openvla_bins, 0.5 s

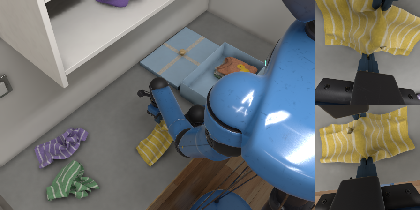R 88 123 1476, -28 38 88, 64 -60 47, 2. L 4 64 1519, -1 61 79, -64 60 -47, 3. Base. Camera 1333, 1 -61 -79

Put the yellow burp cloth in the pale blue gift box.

128 127 128 128 128 128 0 128 127 128 128 128 128 12 128 128 128
